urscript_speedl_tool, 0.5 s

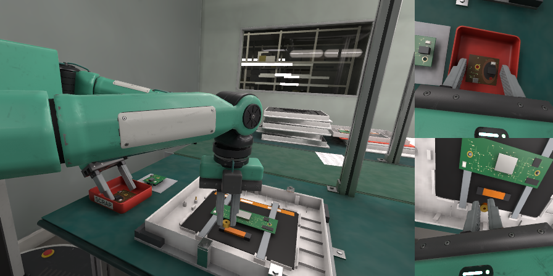R 49 254 361, 0 100 1, 100 0 -2, 14. L -218 288 506, 54 79 -28, -47 0 -88, 60. Base. Camera 308, 1 25 97, 100 -5 0

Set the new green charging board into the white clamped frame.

speedl(in_tool([0.000, 0.000, 0.000, 0.00, 0.00, 0.00]), a=5) # right
rq_move(255) # right
speedl(in_tool([0.080, -0.062, -0.089, 0.00, -0.05, -0.03]), a=5) # left
rq_move(75) # left
set_base([0.000, 0.000, 0.000])
